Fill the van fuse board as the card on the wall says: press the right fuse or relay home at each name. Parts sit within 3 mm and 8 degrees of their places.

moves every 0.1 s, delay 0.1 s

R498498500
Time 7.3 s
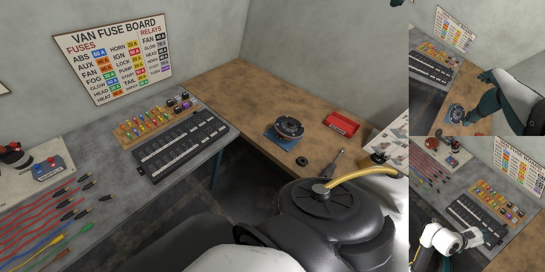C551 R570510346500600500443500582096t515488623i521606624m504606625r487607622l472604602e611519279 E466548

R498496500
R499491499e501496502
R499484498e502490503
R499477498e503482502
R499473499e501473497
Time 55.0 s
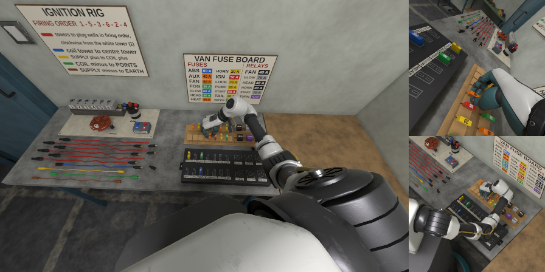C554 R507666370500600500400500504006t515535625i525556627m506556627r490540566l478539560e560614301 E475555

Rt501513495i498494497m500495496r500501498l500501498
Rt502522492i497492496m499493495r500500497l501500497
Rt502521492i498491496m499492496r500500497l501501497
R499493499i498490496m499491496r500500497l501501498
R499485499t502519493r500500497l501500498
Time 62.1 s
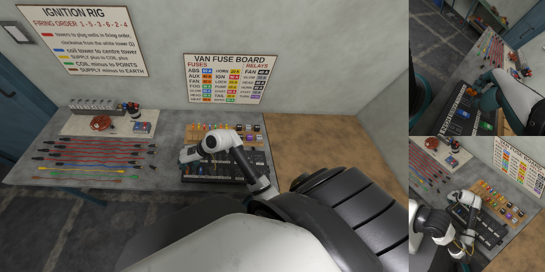C554 R486657325499600500400499505020t515533624i524568627m507566627r490540566l479539559e560626272 E475555

R527498542i500494498m500496498
R528500544t500499500
R528500544
R527500544
R526501543501499499500
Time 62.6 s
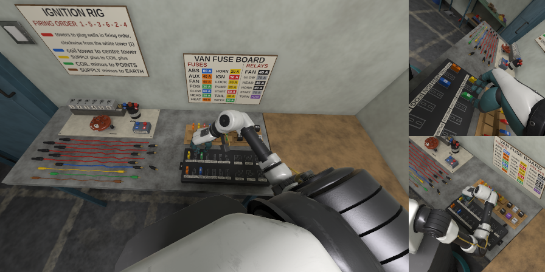C554 R500656347499600500400500505015t514532624i524562625m507562625r490540566l479539559e568619288 E475555

R526501542
R526500540
R522503533500500500500
R516508524
R509510514
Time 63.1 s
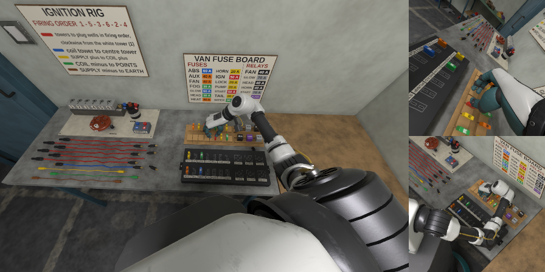C554 R513658367500600499400500504015t514532624i524562625m507562625r490540566l479539559e567612300 E475555

R503509506
R500506501
R499502499
hold
hold
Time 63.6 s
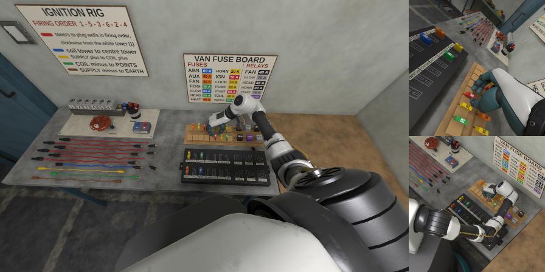C554 R515662370500600500400500504015t514532624i524562625m507562625r490540566l479539559e566612301 E475555

hold
hold
R500498498
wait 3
R499504499
R499509499
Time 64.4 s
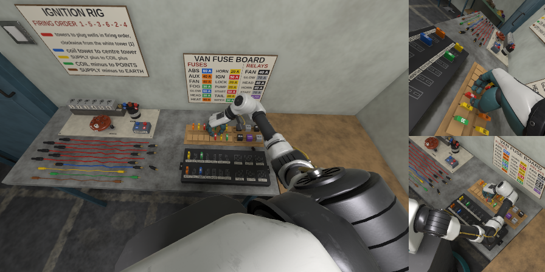C554 R515663370500600500400500504015t514532624i524562625m507562625r490540566l479539559e566612300 E475555

R499510499
R499507499
R499503499
hold
R499499499
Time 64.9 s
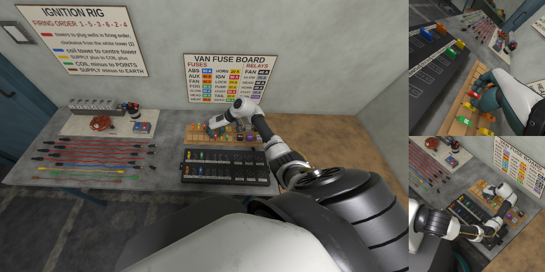C554 R515667370500600500400500504015t514532624i524562625m507562625r490540566l479539559e565613300 E475555

hold
hold
hold
Rt501505500i500495500m500495500
hold
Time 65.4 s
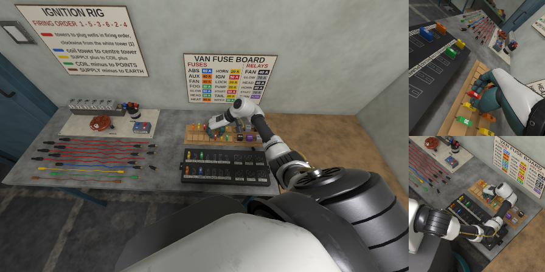C554 R515667370500600500400500504013t515533624i524561625m507561625r490540566l479539559e565613300 E475555

Ri499495500m500495500
Rt500504500i499495500m500495500
Rt500501500i500499500m500499500
Rt501509497i499497498m499497498r500500499l500500499
Rt502517494i499494497m499494496r500500497l500500498
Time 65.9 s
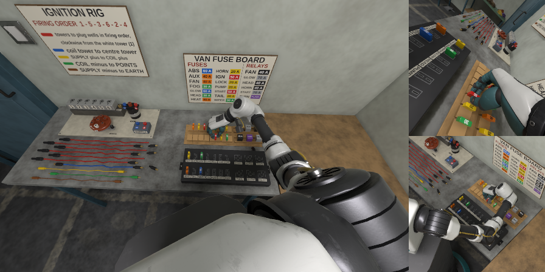C554 R515667370500600500400500504006t515536625i524557625m507557626r490540566l479539559e565613300 E475555

Rt502520492i498491496m499491495l501500497
R500494499r500500497
R499487499i498490497m499491496r500500497l501501497
R499476496
R498465491r500500497l500500498
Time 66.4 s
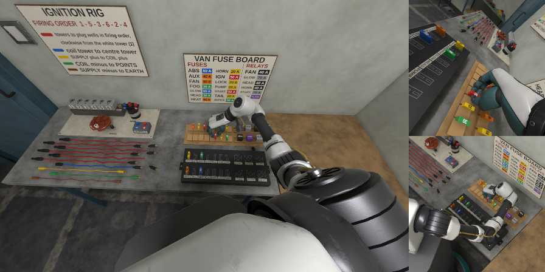C554 R515662370500600500400500504004t515538624i524557626m506556625r490540561l479540555e566612300 E475555

R495465479i498490496l500500498
R491477463r500501497l500500498
R489490451
R487496446r500501498l500501499
R487498446500501500500
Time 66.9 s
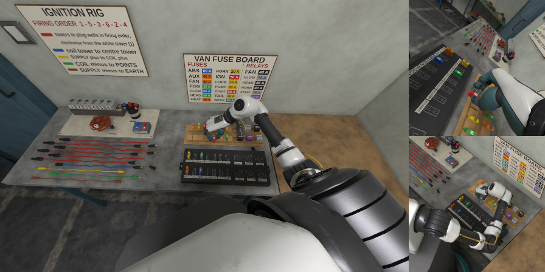C554 R510652351500600500400500504004t515537624i524556625m505556625r490541557l479540552e576614289 E475555

R487499447
R487500448r500501499l500501499
R488500451499500500500
R490504460
R493511472499500500500
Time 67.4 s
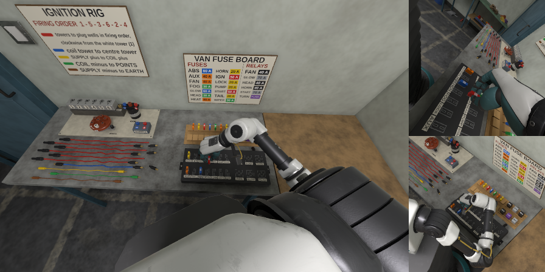C554 R505653326501600500400501505004t515537624i524556625m505556625r490542556l478541551e582616274 E475555

R495514484
R497513493
R498508499
hold
R499500500
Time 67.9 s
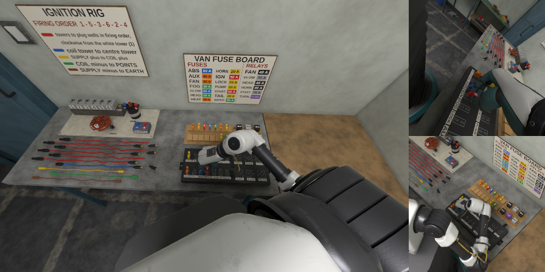C554 R504659322500600500400500505004t515537624i524556625m505556625r490542556l478541551e581618268 E475555

Rt501518493r499501499
hold
R499499500
hold
R499499501
R499500501
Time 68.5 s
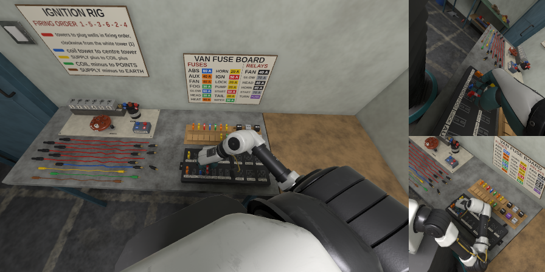C554 R504659322500600500400500505004t514537624i524556625m505556625r490543556l478541551e581618268 E475555

hold
R498499500
hold
hold
R500500500500500503500
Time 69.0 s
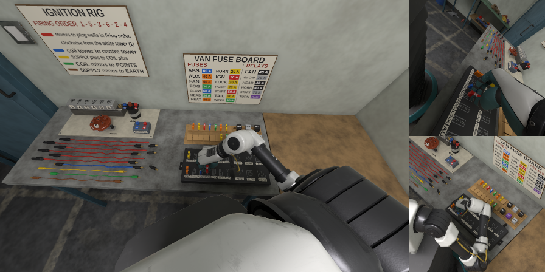C554 R504659322500600500400500505004t514537624i524556625m505556625r490543556l478541551e580618268 E475555

R501502500500500505500
R501503500
R500503500
R498504500
R498506500
